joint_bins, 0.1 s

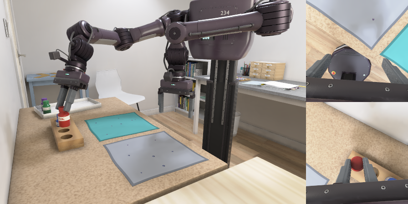R joints 65 42 -56 59 -63 -25 84, 713 -336 136, 49 4 -87, 9 -100 0, 24. L joints 84 3 -96 82 -83 -5 168, 441 -53 92, 0 0 -100, 0 -100 0, 110. Torso joints 729. Base. Camera 1130 250 335, -83 -49 -27, -50 86 0

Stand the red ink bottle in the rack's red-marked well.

125 127 127 126 133 128 125 33 128 128 128 128 128 128 128 255 128 128 128 128
